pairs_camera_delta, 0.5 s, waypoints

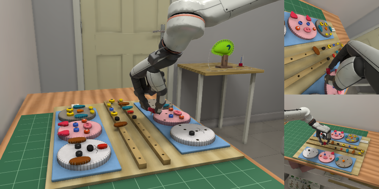R 31 38 752, 16 88 44, -73 -20 66, 10, tips 21 44 176, 22 87 178, 9 62 98, -14 58 87, -31 57 78. Base. Camera 321, 1 -96 -26

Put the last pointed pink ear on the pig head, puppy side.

position x=+20 y=-2 z=+15 rotation rx=+9.8 ry=+17.5 rz=-7.8 grip=-10 thumb thumb_x=+0 thumb_y=+3 thumb_z=-1 index index_x=+0 index_y=-1 index_z=-1 middle middle_x=+0 middle_y=+0 middle_z=+0 ring ring_x=+0 ring_y=+0 ring_z=+0 little little_x=+0 little_y=+0 little_z=+0 | base forward=+0 left=+0 turn_left=+0.0
